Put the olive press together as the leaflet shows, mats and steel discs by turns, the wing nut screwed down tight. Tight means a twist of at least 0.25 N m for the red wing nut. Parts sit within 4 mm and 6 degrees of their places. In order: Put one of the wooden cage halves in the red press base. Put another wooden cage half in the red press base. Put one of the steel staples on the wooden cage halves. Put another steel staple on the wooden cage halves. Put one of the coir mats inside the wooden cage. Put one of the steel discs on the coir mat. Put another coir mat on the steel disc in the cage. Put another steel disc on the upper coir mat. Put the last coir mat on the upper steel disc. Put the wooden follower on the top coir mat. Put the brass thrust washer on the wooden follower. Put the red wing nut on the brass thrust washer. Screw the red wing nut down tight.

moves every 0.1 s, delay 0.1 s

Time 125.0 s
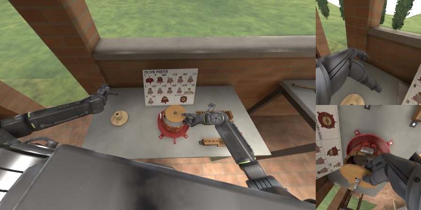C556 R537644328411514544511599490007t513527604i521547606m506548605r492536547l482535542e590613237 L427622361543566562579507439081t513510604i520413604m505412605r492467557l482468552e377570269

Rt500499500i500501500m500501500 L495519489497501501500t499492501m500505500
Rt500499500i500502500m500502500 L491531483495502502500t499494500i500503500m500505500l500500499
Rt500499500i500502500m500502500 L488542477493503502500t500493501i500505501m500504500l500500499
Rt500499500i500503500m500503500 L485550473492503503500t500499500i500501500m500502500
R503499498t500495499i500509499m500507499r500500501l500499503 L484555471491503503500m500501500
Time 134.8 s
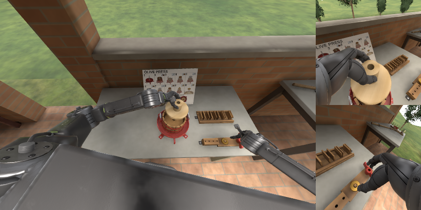C556 R614651299491597525595500531062t513502605i520577606m506576605r492533556l482533550e620577216 L524616332561578487480499402041t512488604i520435605m505434605r492464547l482465543e420598299

Lt505463487
L499501499
L499506500500500501500
L499510500
L498513500
L498515500
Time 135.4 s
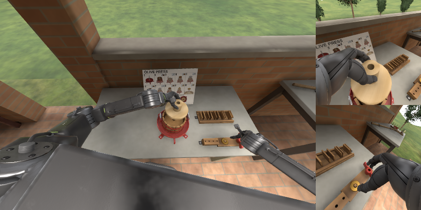C556 R614651299491597525595500531062t513502605i520577606m506576605r492533556l482533550e620577216 L525619332560579487480499402041t513488605i520435605m505434605r492464547l482465543e420599299

L498518499
L499525500
L499534499
L499542499
L498545499e502511488
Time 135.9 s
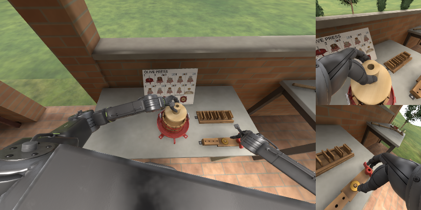C556 R614651299491597525595500531062t513502605i520577606m506576605r492533556l482533550e620577216 L525630333560579487480499402041t513488605i520435605m505434605r492464547l482465543e420603294

L498545499
L498542499
L498535499
L499524499
L499513499
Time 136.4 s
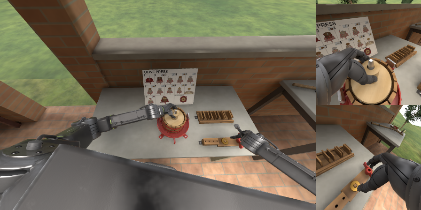C556 R614651299491597525595500531062t513502605i520577606m506576605r492533556l482533550e620577216 L524648333560579486480498402041t513488605i520435605m505434605r492464547l482465543e422608290

L499505499
hold
hold
hold
R499505500498497498500 Lt502480496i498510498m500510497
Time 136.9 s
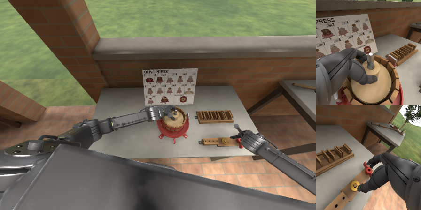C556 R614651299491597525595500531062t513502605i520577606m506576605r492533556l482533550e620578216 L525650333560579487480499402041t513488605i521435605m505434605r492464547l482465543e422608289

R499512500495492497500 Lt499500500i499500500m500501500
R498524501491485495500 Lt500501500i500499500m500499500
R498534502487480493500 Lt500501500i500498500m500498500
R497542502485477491500 Lt500501500i500498500m500498500
R498543502485478492500e489523516 L498498499t500502500i500497500m500497500
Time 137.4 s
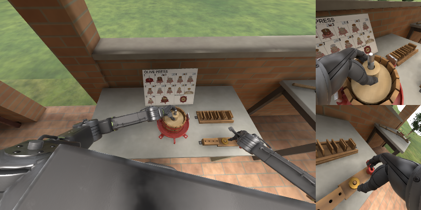C556 R614662299495599509586499551062t513502605i520577606m506576605r492533556l482533550e617584219 L524650333560579487480499402047t513491605i520432605m505432605r492464547l482465543e422608289

R498536501490485494500 L497494500t500508499i500493500m500493500r500501503l500501503
R499526500495492497500 L495488500t500509500i500490500m500490500
R498515499 L492478501t500506500i500494500m500494500r500502506l501502505
L487469501t500502500r500500503l500500503
R499501499 L477467504501497499500t500499500r500500503e478485505
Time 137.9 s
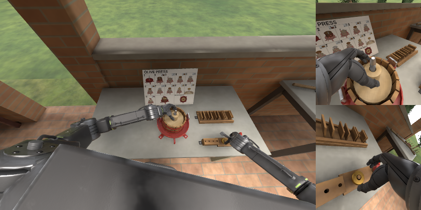C556 R613673299500600500578500562062t513502605i520577606m506576605r492533556l482533550e614590222 L522644333560579487480499402064t513499604i520423605m506423605r492466552l482467547e419606290

L466469507501492499500r500500502l500500501e471485499
L451476512502486498500l500500501e464487488
L440482515502481497500r500501502l501501502e459488478
L432487516503478496500e457487472
L429488517503476496500
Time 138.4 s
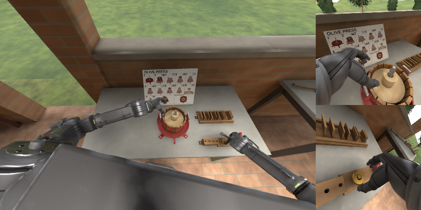C556 R614674299500600500578500562062t513502605i520577606m506576605r492533556l482533550e614590222 L502634339564577502501502400063t513499604i520424605m506423605r492466555l482467549e404600285

L428489517504476497500r500500501
L429489518504476497500
L429489518504476497500e468478475
L429489518504475497500e471476478
L429489518503475497500e474475481
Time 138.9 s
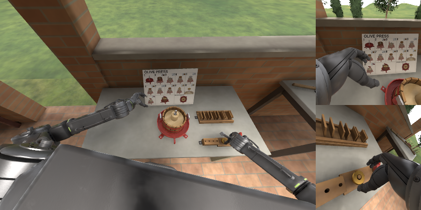C556 R614674299500600500578500562062t513502605i520577606m506576605r492533556l482533550e614590222 L472629348562573528535506407063t513498604i520424605m506423605r492466556l482467550e389591274

L430489518504475497500e477475483
L430489518504475497500
L430489518504476497500
L432489518503476497500
L436490517503477497500e487478494
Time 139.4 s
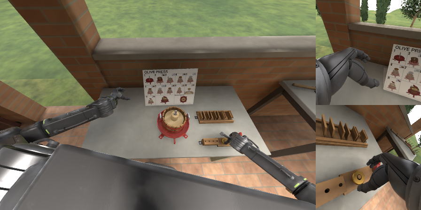C556 R614674299500600500578500562062t513502605i520577606m506576605r492533556l482533550e614590222 L442624356552568552566507425063t513498604i520424605m506423605r492466556l482467550e380580267

L449492513503481498500
L463494509502487499500
L479497505501492499500
hold
hold
